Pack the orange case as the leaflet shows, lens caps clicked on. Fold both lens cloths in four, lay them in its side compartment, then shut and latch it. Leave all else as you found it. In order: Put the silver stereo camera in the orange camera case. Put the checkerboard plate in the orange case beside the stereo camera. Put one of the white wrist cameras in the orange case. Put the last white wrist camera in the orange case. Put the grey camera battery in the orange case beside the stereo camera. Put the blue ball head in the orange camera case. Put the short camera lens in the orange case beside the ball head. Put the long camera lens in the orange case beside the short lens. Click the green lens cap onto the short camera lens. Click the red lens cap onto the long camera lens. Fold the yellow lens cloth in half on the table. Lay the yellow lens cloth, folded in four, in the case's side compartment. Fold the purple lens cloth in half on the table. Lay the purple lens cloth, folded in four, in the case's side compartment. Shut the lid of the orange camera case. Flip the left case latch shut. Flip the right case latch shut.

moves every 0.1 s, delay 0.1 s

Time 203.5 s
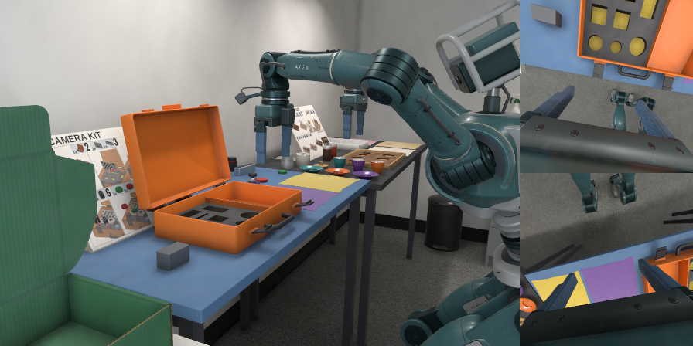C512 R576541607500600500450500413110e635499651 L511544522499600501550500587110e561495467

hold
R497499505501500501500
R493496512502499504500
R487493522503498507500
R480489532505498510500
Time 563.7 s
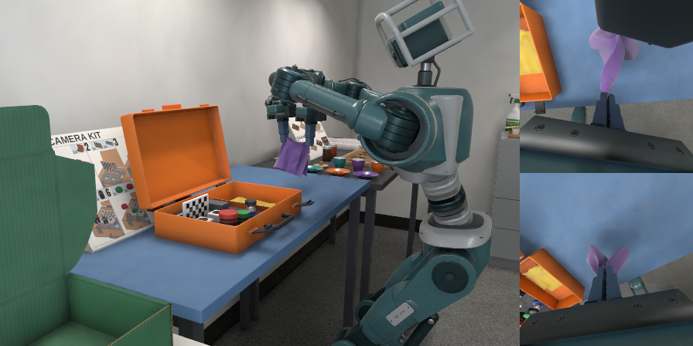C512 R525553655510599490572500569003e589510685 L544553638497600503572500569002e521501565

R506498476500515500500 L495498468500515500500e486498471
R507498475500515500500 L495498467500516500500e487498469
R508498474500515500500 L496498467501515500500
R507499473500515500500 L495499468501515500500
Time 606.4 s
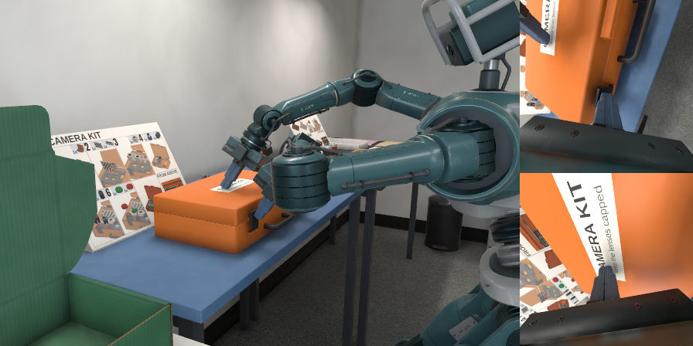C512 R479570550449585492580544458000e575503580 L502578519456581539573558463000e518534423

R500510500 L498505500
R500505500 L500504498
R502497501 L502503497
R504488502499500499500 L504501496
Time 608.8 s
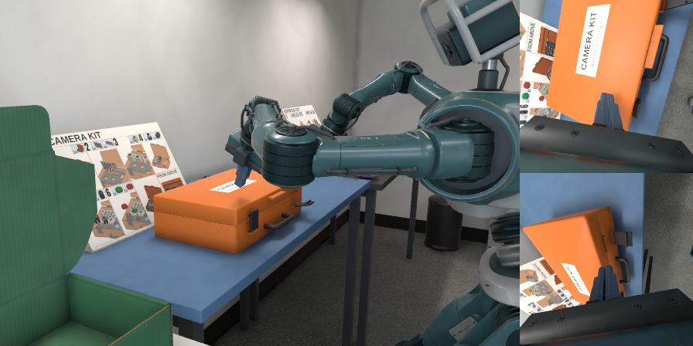C512 R535563569449586502578548460001e616495617 L489561532474585545579546459000e515526433

R525512498502501501500e508570515 L496503532500501499500
R524514497503501501500e507562507 L498503541501501498500e498500518
R521516497503501501500e506549502 L501504548e499499547
R513517497502501501500e504538499 L503505551499500498500
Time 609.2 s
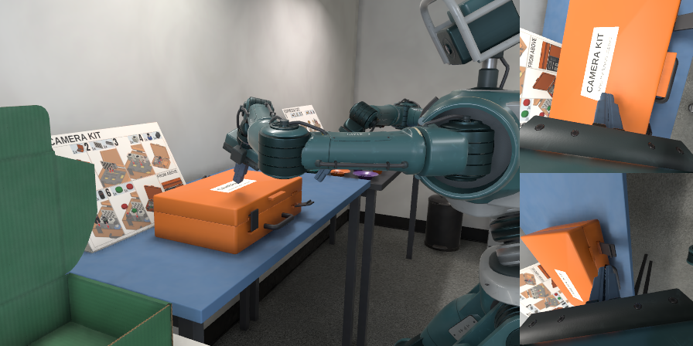C512 R546568569447584507576551461001e619526625 L488562548476585546579544459000e513526446

R506518499502501501500e501527497 L504504548
R502520499502501501500e501521497 L503504539500500499500
R500522499502501501500e500519496 L502505531501500499500
R499524499e501519496 L501506526
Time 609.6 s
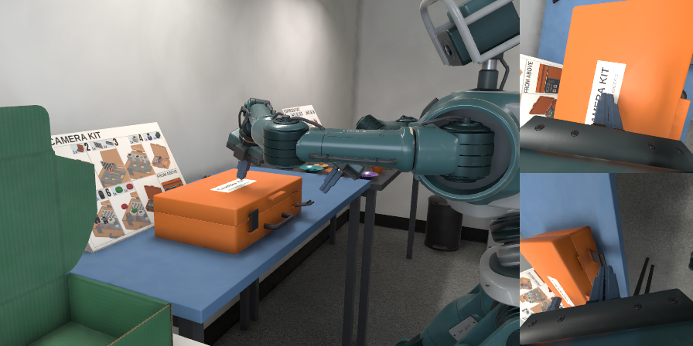C512 R548576569445583510575554461001e621539624 L489564567479587545580542458000e515526467

R499525498502500500500e500520495 L500506522
R498522498e501523494 L500506516500500500500
R498518498501500500500e502522494 L500505511
R498514499e502517494 L500504507
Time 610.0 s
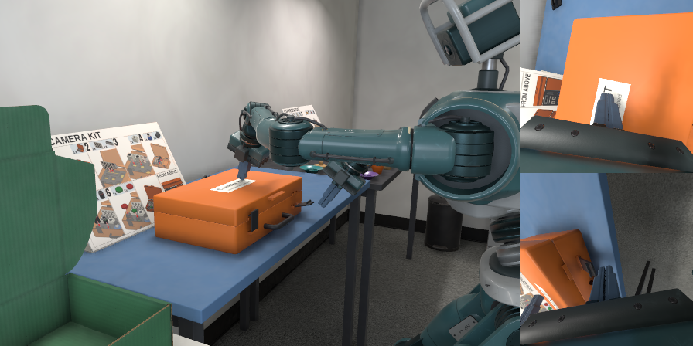C512 R547586568445583512574555462001e621548622 L489567576479587546581542458000e518527477

R499508499501501501500e501512496
R500504499 L500501501
R500501499500500500500
hold
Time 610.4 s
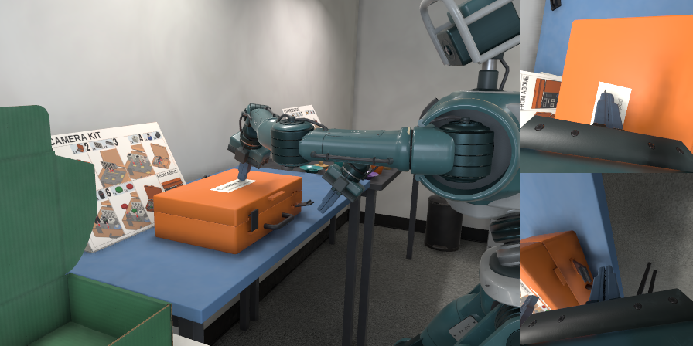C512 R547589568444582514574556462001e621554620 L489568577479586546581542458000e519527479

hold
L500501500
L500505500
L500509500
L500510500
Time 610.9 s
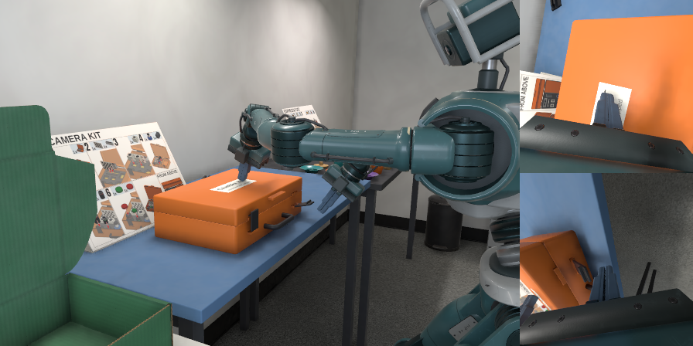C512 R547589567445582513574556462001e621554620 L489568577479586546580542458000e519528479

L500511500
R499501501 L499511500
L499512500
L499513500
hold
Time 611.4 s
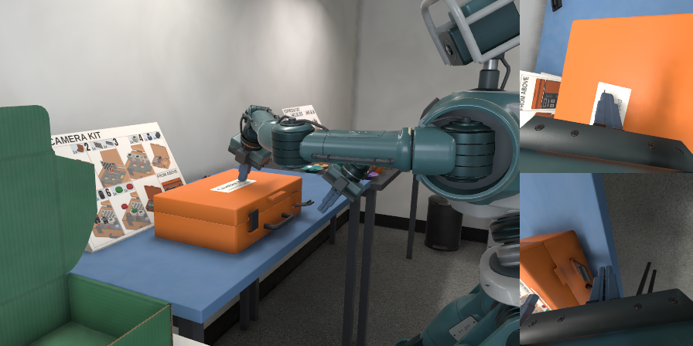C512 R547589567444582513574556462001e621554620 L489569577478586547580543458000e519528479

hold
L499514500
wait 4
R497502502
R495504502
R495505502500500501500
R495505503
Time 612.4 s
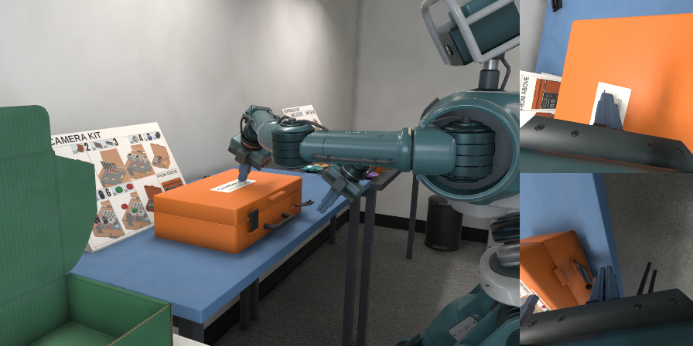C512 R546590568444582513574556462001e621554620 L489569577478586547580543459000e519528479

R495504503
R494504502
R494504502
R495503503
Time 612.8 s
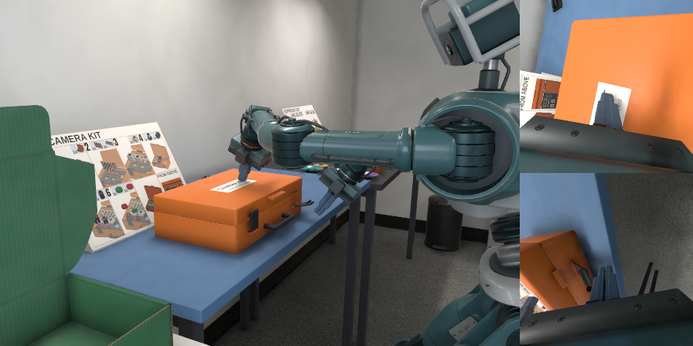C512 R544591568444581513573557462001e621555620 L489569577478586547580543459000e519528479

R495501503
R494499503
R494499503
R494499503500500500500
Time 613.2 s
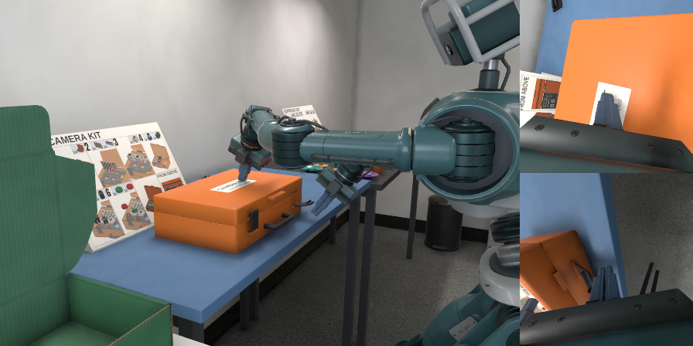C512 R542591569444581513573557462001e621555620 L489569577478586547580543459000e519528479

R495498503
R496497503
R496496503
R496496502
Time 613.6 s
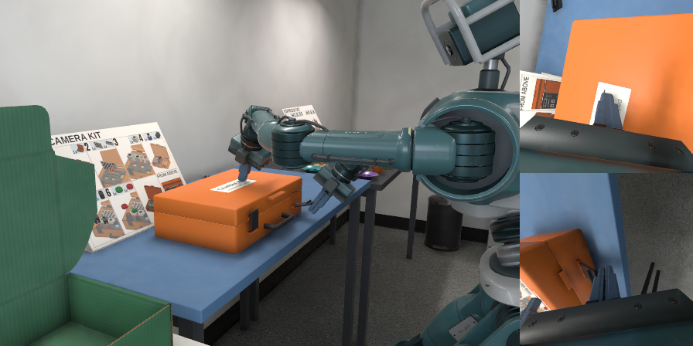C512 R541590570443581513573557462001e620554620 L489569577478586547580543459000e519528479

R496496502
R497496502
R498495502
R497496502
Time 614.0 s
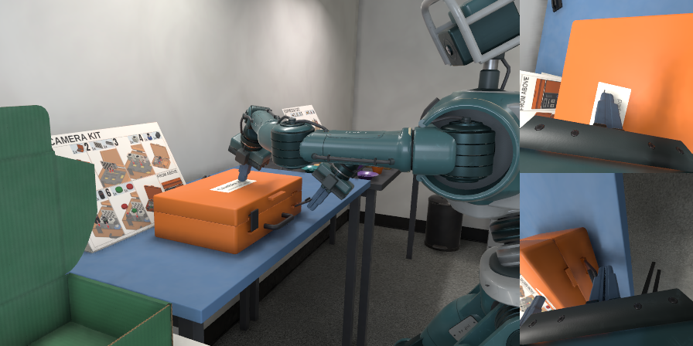C512 R540588571443581514573557462001e619553620 L489569577478586547580543459000e519528479

R497496502
R497496502
R497496502
R496496502
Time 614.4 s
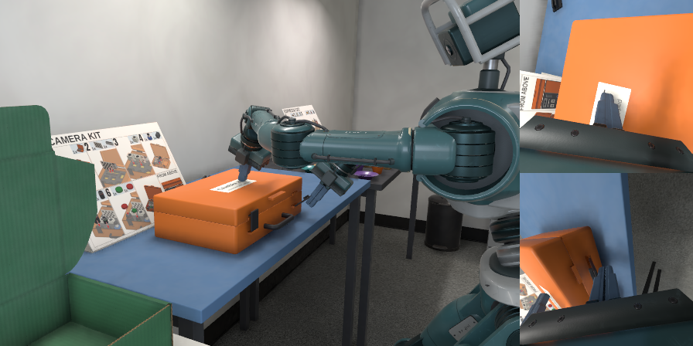C512 R539586571443581514573557462001e618552620 L489569577478586547580543459000e519528479

R495496503
R495497503
R496498502
R495498502
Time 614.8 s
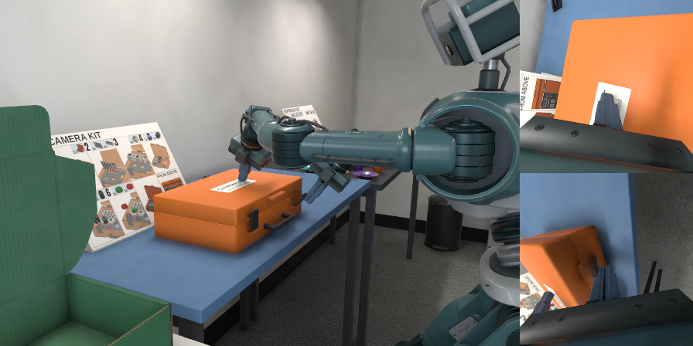C512 R538583572443581514573557462001e618551620 L489569577478586547580543459000e519528479

R495497503
R495497503
R495497503
R495498503
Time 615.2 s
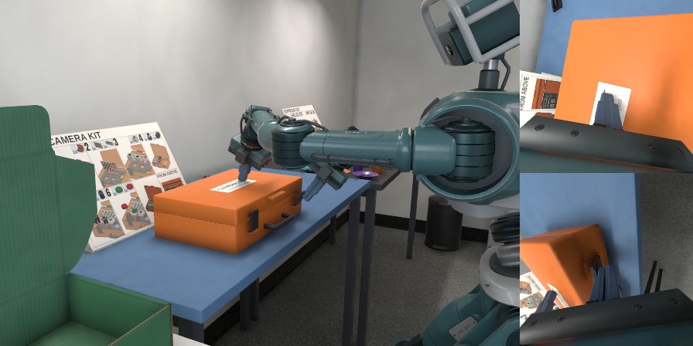C512 R536582573443581514573557462001e617551620 L489569577478586547580543459000e519528479

R495498503e498495501
R495498503
R496498503
R496499502
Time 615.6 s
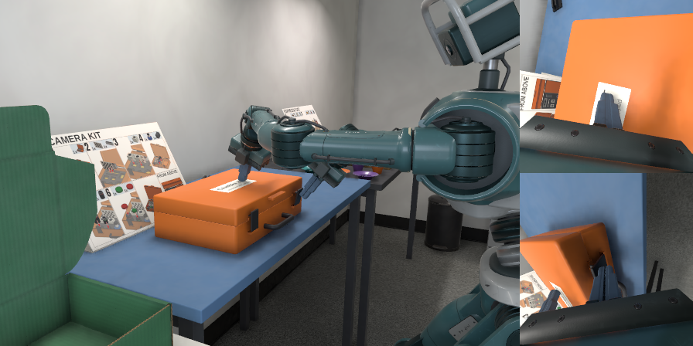C512 R534580574443581514573557462001e616549620 L489569577478586547580543459000e519528479

R496500502
R496500503
R496500503
R496500503
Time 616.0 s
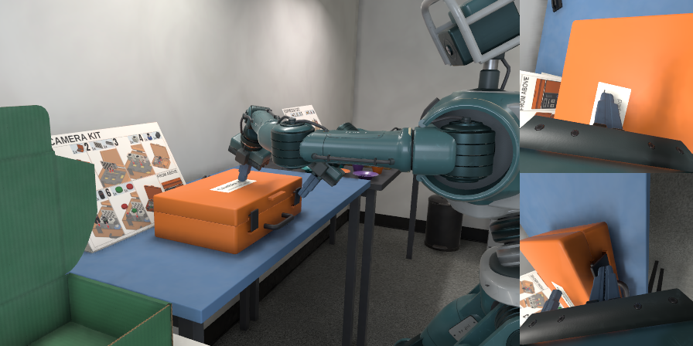C512 R533580574444581513573557462000e615549620 L489569577478586547580543459000e519528479

R495500503
R495499504
R494499504
R493499504
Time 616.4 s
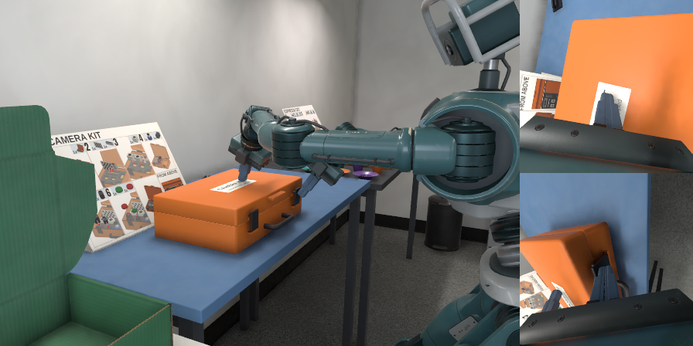C512 R533580574444582513574556462000e615549620 L489569577478586547580543459000e519529479

R493499505
hold
hold
hold
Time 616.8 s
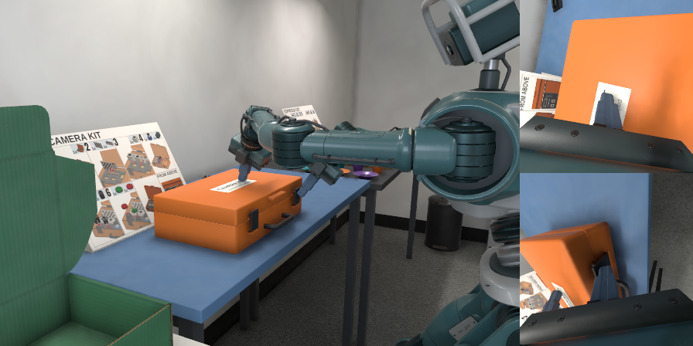C512 R533579574445582513574556462000e615549620 L489569577478585547580543459000e519529479

R493500505
hold
R492500505
L499515500
R492500505
R494505505
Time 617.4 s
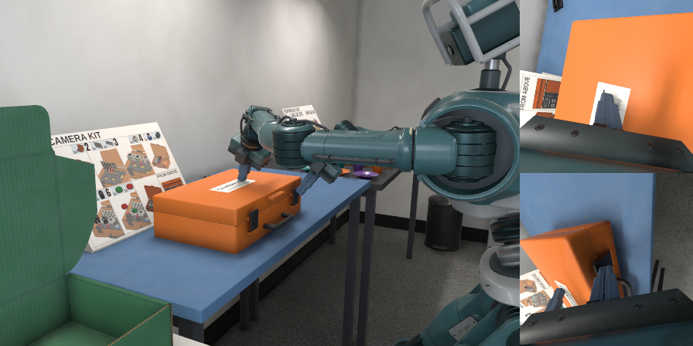C512 R532578575443581513573557462000e614548620 L489569577478585547580544459000e519529479

R494505505
R493505505
R493505506
R493505506
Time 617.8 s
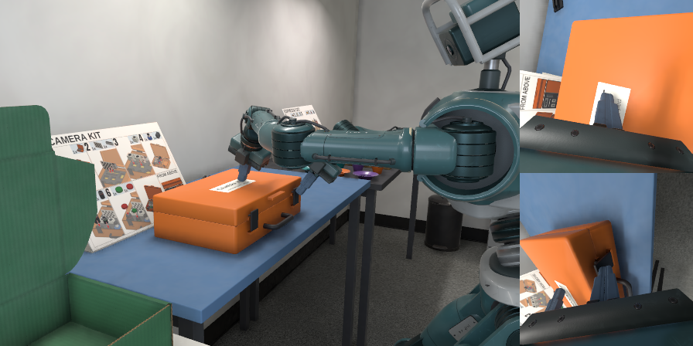C512 R531578575444582513573557462000e614548620 L489569577477585547580544459000e519529479

hold
hold
hold
hold
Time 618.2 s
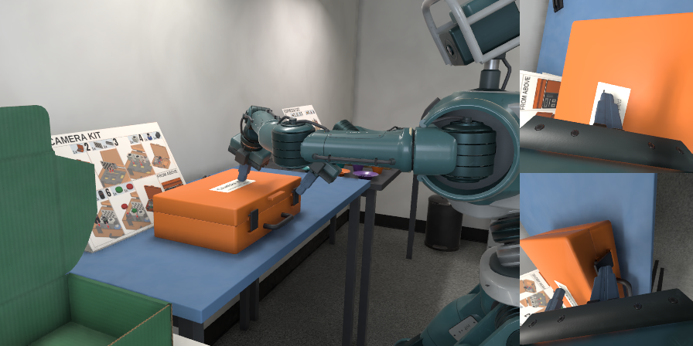C512 R531578575444582513573557463000e614548620 L489569577477585547580544459000e519529479

hold
hold
hold
hold
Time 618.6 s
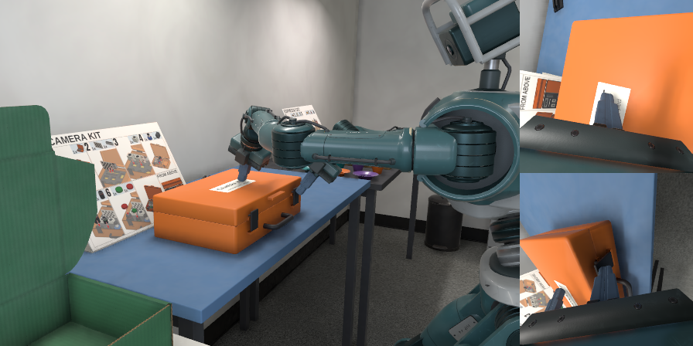C512 R531578575444582513573557463000e614548620 L489569577477585547580544459000e519529479

hold
R494505505
R497505503
R500505501 L501514500
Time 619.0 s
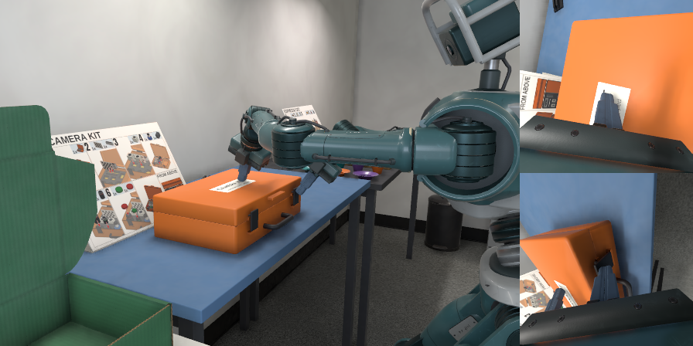C512 R531578575444582513573557462000e614548620 L489569577477585547580544459000e519529479

R503504499 L501513500
R506502498 L500511500
R507500497 L500508499
R507498496 L500501498
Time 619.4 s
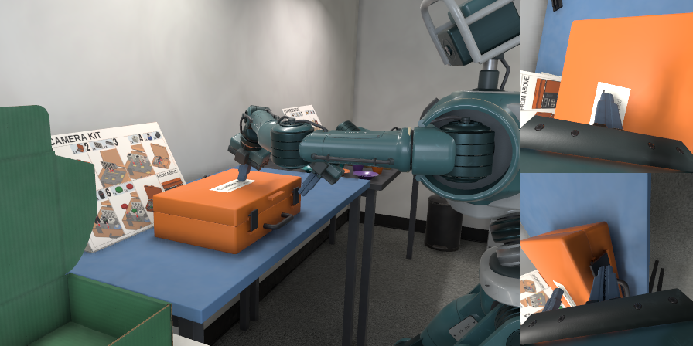C512 R534578574443581514573557462001e615549620 L489569577478586547580543458000e519528479

R506497497 L501494497
R506496498 L501487495
R506495499499500499500 L501481495
R506493500498500498500 L501481495
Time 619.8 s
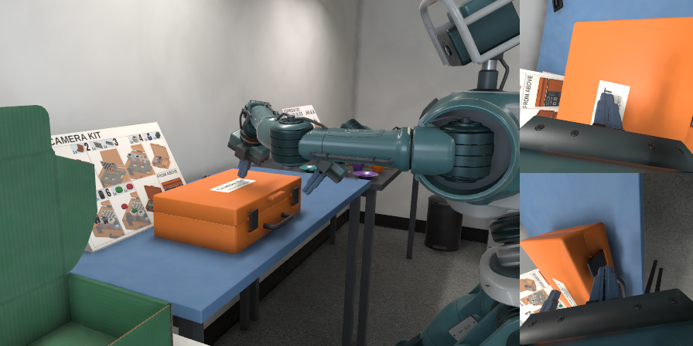C512 R537577573444582513573557462001e616548620 L489564576479586546580542458000e518527478

R507491502497500498500 L501483495
R508490504498500498500 L502486493499500500500
R508489506498500497540e506489505 L502488491498500500540
R508487506498499497540 L502489488497499499540
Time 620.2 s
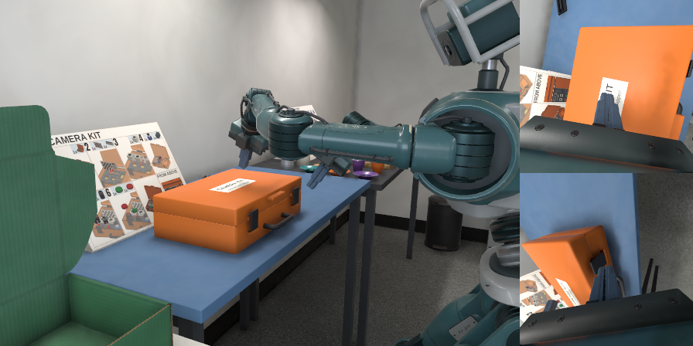C512 R540573574446584511575553460001e618546622 L490557573479587545580541458000e518523476

R508487507498499498540 L502490485497499499540
R507487508498500498540 L503490482498499500540
R507487508498500498540 L504490479498499500540
R507487507498500497540 L504490477497500499540e496491480
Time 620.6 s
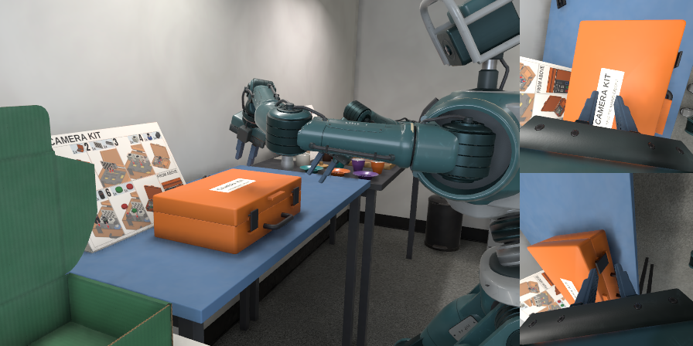C512 R543567577449586508577549459036e621542624 L492552566479588541581540458034e516520472

R506488507498500497540 L504491474497500499540
R505488508498500497540 L505491471497499499540
R506488507498500497540 L505491469497499499540
R506488507499500498540 L506492467497499499540
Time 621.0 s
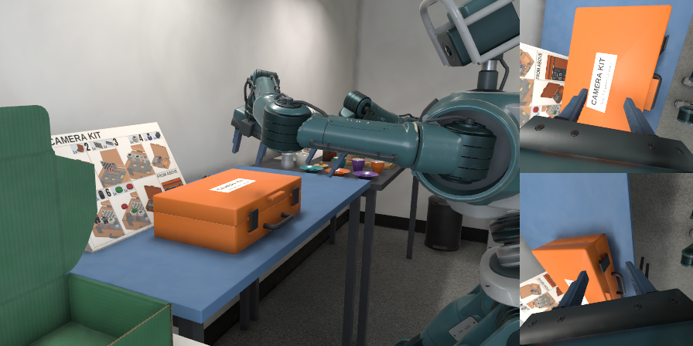C512 R546561581453588505579544458072e623539625 L494548554479590537582537457070e514517462

R506488508499500498534 L506492465497499500536
R506487508498500497500 L506492462
R506487508498500497500 L507493460498500499500
R506488507498500497500 L507494458497500499500
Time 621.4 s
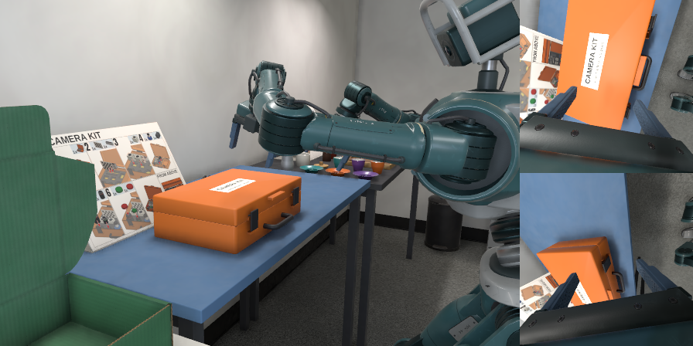C512 R549555584457590503581540457108e625536626 L497544538479591534583535456106e513516449

R506488508499500497500 L507495458497499499500e504496465
R505488507499500498500 L506496461497499499500
R504490506499500498500 L505497467
R503494505 L504498476498500499500
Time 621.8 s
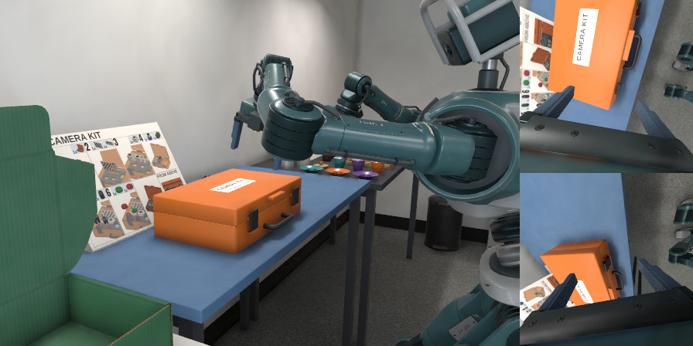C512 R551550587460592501582536457110e627533627 L500542520479593531583533456110e515515433

R502496503499501499500 L503499485
L501500493
hold
hold
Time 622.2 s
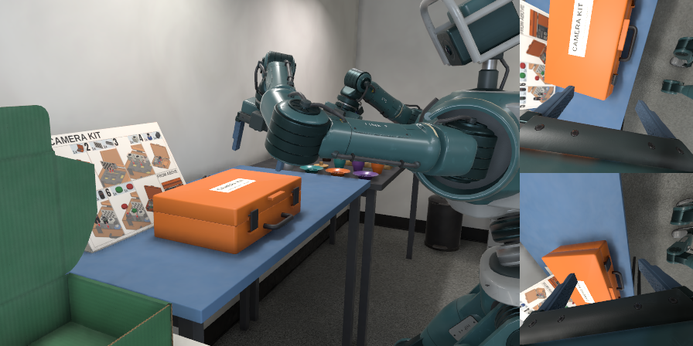C512 R552548589461592501583535456110e627532627 L501542514480593530584532456110e517516427

hold
hold
hold
hold
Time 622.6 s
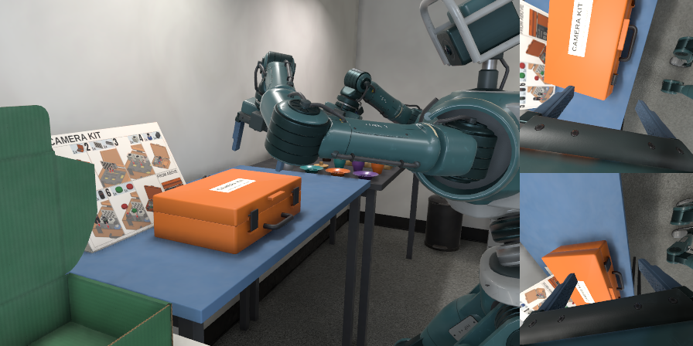C512 R552549589462592501583535456110e627532627 L501542514480594529584532456110e517516427

hold
hold
hold
hold
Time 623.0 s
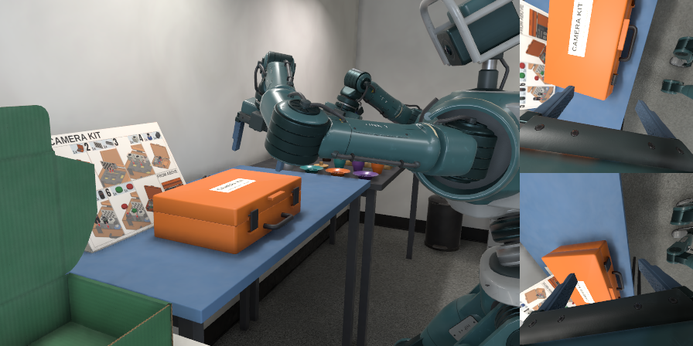C512 R552549589462592501583535456110e627532627 L501542514480594529584532456110e517516427

done
